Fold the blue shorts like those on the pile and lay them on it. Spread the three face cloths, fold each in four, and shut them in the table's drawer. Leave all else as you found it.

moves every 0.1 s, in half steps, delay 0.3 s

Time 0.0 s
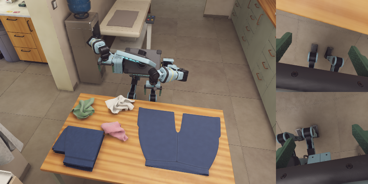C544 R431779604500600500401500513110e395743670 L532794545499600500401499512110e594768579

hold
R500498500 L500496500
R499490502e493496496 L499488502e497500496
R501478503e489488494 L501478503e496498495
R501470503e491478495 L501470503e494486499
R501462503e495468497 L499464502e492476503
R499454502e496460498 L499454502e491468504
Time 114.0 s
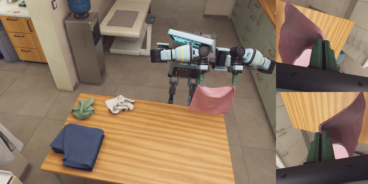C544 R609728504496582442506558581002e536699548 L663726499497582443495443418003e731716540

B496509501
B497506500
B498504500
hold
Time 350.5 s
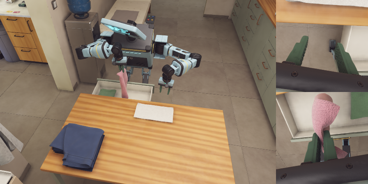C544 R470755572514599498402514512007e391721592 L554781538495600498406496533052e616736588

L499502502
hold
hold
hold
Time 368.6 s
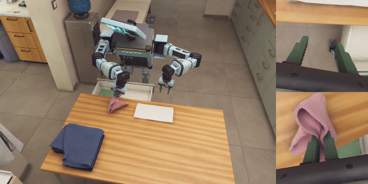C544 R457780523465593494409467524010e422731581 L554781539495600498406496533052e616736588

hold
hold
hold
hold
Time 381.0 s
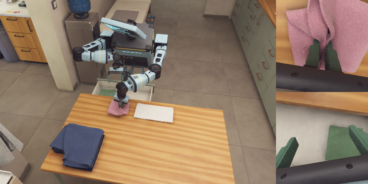C544 R454786574494587451403484484098e381728597 L468803517490599503405490529011e535745561

L499504502502500501495
L499498502
L498494504501498503500
L499486506500496504500
L503482508502496505500
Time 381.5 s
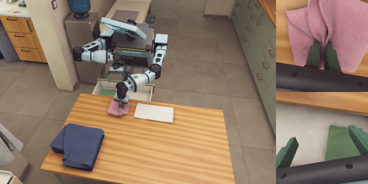C544 R454786574494587451403484484098e381728597 L468802518490599503405490529010e535745561

L505488512502494505500
L503496515502490505500
L507498522503488504500
L507498526501486503500
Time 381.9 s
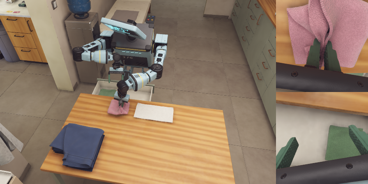C544 R454786574494587451403484484098e381728597 L468800519488599503405487527009e538744561

L508500524500486504500
L507502517503486504500
L503508508503490504500
L501514503
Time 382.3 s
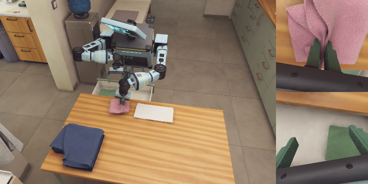C544 R454786574494587451403484484098e381728597 L469799523485599503403485519009e544744560

L500516500500498500500
L498514499
L497510501
hold
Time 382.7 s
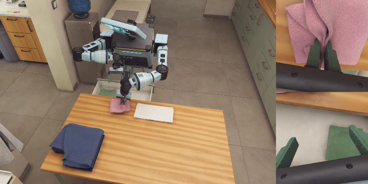C544 R454786574494587451403484484098e381728597 L470801526483598503402482513009e548745559

L500506500
hold
L498504499
L496498498
L496490495
L494482495501498503500
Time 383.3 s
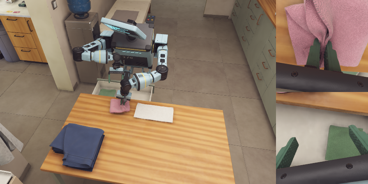C544 R454786574494587451403484484098e381728597 L470802526483598502402483512009e548746559

L491472491500498504500
L492468489500500504500
L494468490
L494468490501498503500
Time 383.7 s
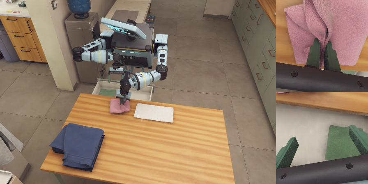C544 R454786574494587451403484484098e381728597 L470800525483598503402482512009e547745559

L490466488500498504500
L491464486500500504500
L492462485
L492462485500498504500
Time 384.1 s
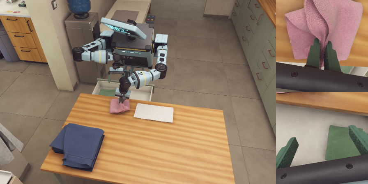C544 R454786574494587451403484484098e381728597 L468793523480598503403480512009e545742559

L491466486
L495476488501500503500
L498486495501498503500
L505498503501496503500
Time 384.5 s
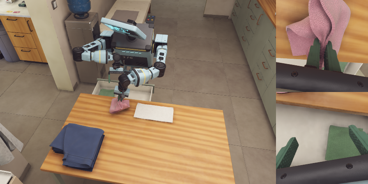C544 R454786574494587451403484484098e381728597 L466784519478597503403477512009e542738560

L512510511500494500500
L519518519500492500500
L523522525500492500500e541504494
L522524523501492498500
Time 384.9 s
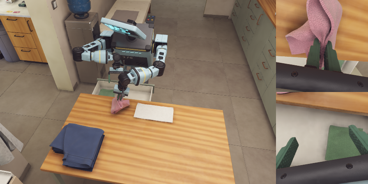C544 R454786574494587451403484484098e381728597 L465781518476597503403476511009e542736560

L519522521501492498500
L518524518501492498500
L516524517501492498500
L514526516502492496500
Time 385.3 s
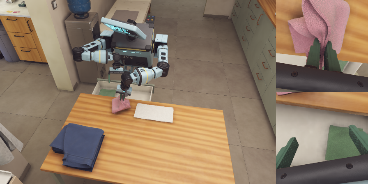C544 R454786574494587451403484484098e381728597 L470785523477597501403477506009e550738559

L512526515500494496500
L511522510499494497500
L507516508
hold
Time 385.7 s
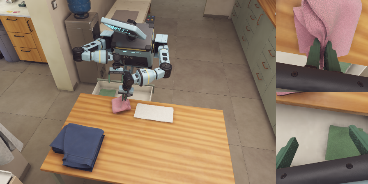C544 R454786574494587451403484484098e381728597 L473790527479598501402479501009e555740559

L502502501
L500500500501498498500
L500500500
hold
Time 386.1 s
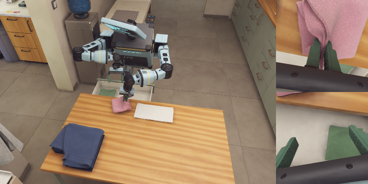C544 R454786574494587451403484484098e381728597 L475795529480598500402480499009e557742559

hold
hold
L492504494500502500500
L484506487500506500506
L482508486500508500500
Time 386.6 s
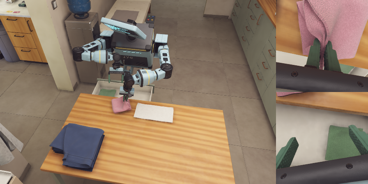C544 R454786574494587451403484484098e381728597 L475795529481598500402481498009e556742559

L487508486500510500514
L498506490
L512504495499502497517
L519504498500500496500
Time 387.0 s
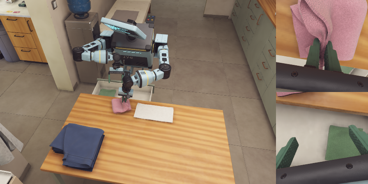C544 R454786574494587451403484484098e381728597 L473796527481598501402481502010e553742559

L523502499500500496521
L524502497
L520502497499500497515
L514500498500500496500
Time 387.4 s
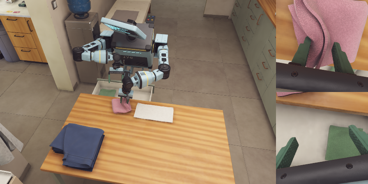C544 R454786574494587451403484484098e381728597 L474797525483598501402483506041e552743559

L507496499500500496500
L503486499500500496500
L501474498498500495500
L497460496498500495500
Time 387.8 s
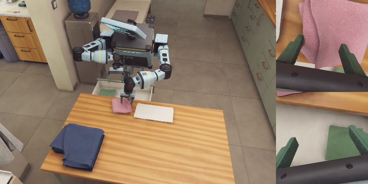C544 R454786574494587451403484484098e381728597 L479797525486599501401485506069e555742559

L497454496500500496500
L497458496
L497468496499500497500
L496482498
